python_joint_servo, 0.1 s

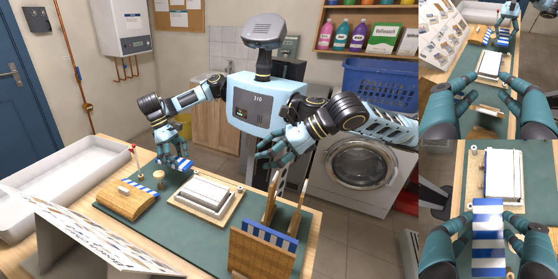R joints 64 30 -47 96 -90 100 -139, 471 -62 122, -11 46 -88, 96 29 3, 47, tips 19 -32 131, 19 31 131, -19 35 131, -19 -35 131. L joints 87 96 -62 124 -50 70 -121, 401 248 253, 35 -65 -67, -88 -47 0, 35, tips 18 26 131, 19 -26 131, -19 -26 131, -19 26 131. Torso joints 634. Base. Camera 871 502 600, -61 -61 -50, -70 71 0
right.servo_j([1.112, 0.530, -0.821, 1.668, -1.579, 1.749, -2.427])
right.gripper.move(0.047)
right.move_thumb(0.019, -0.032, 0.131)
right.move_index(0.019, 0.031, 0.131)
right.move_middle(-0.019, 0.035, 0.131)
right.move_ring(-0.019, -0.035, 0.131)
left.servo_j([1.526, 1.679, -1.075, 2.162, -0.881, 1.214, -2.113])
left.gripper.move(0.035)
left.move_thumb(0.018, 0.026, 0.131)
left.move_index(0.019, -0.026, 0.131)
left.move_middle(-0.019, -0.026, 0.131)
left.move_ring(-0.019, 0.026, 0.131)
torso.move(0.634)
base.move(0.000, 0.000, 0.000)

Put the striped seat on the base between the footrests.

right.servo_j([1.184, 0.370, -0.879, 1.613, -1.632, 1.708, -2.312])
right.move_index(0.019, 0.032, 0.131)
right.move_middle(-0.019, 0.018, 0.128)
right.move_ring(-0.019, -0.017, 0.128)
left.servo_j([1.526, 1.680, -1.076, 2.162, -0.880, 1.213, -2.115])
left.gripper.move(0.036)
